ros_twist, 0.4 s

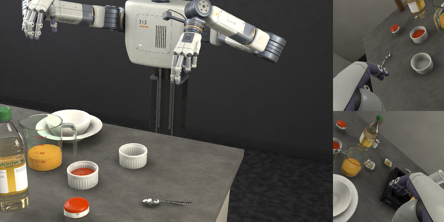R 591 -222 350, 0 0 -100, 100 0 0, 96, tips 15 -12 123, 21 106 124, 4 106 125, -13 107 122, -28 104 102. L 559 261 258, 0 0 -100, -100 0 0, 96, tips 15 12 123, 24 -105 124, 6 -106 125, -10 -40 67, -22 -39 60. Camera 1909 667 714, -88 -29 -38, -33 94 4

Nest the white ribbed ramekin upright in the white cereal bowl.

right_twist: {linear: {x: 0.000, y: -0.076, z: -0.001}, angular: {x: 0.00, y: 0.00, z: 0.00}}
right_gripper: {position: 0.096}
right_thumb: {thumb_x: 0.000, thumb_y: 0.000, thumb_z: 0.000}
right_index: {index_x: 0.000, index_y: 0.000, index_z: 0.000}
right_middle: {middle_x: 0.000, middle_y: 0.000, middle_z: 0.000}
right_ring: {ring_x: 0.000, ring_y: 0.000, ring_z: 0.000}
right_little: {little_x: 0.000, little_y: 0.000, little_z: 0.000}
left_twist: {linear: {x: 0.156, y: -0.085, z: -0.140}, angular: {x: 0.00, y: 0.01, z: -0.02}}
left_gripper: {position: 0.096}
left_thumb: {thumb_x: 0.000, thumb_y: 0.000, thumb_z: 0.000}
left_index: {index_x: 0.000, index_y: 0.000, index_z: 0.000}
left_middle: {middle_x: 0.000, middle_y: 0.000, middle_z: 0.000}
left_ring: {ring_x: 0.000, ring_y: 0.000, ring_z: 0.000}
left_little: {little_x: 0.000, little_y: 0.000, little_z: 0.000}
